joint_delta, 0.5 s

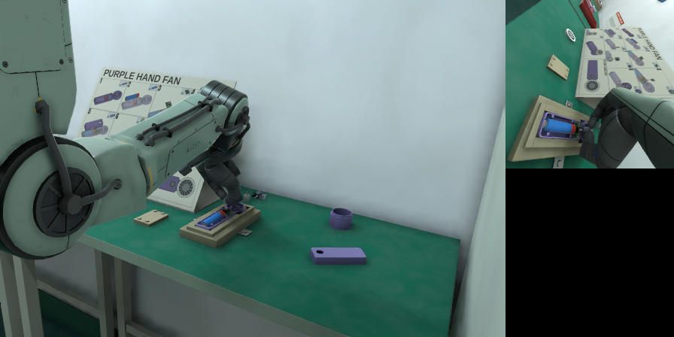R joints -8 -6 108 19 -62 -69, 540 121 55, 41 -20 -89, 43 91 -1, 0, tips 23 41 129, 25 66 131, 8 54 78, -13 51 69. Torso joints 751. Camera -90 -336 368, 80 51 -30, 55 -83 5

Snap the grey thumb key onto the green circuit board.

R486504480476511508500t500504498i501496498m500500500r500499501
